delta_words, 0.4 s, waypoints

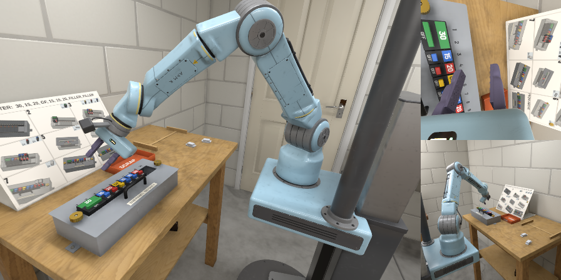R -299 255 495, -63 74 -22, -78 -59 21, 42. Camera 1325, 2 37 93, 100 -6 0

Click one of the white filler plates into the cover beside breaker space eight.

R up 30 away 70 tipaway 22 ccw 15 tipleft 9
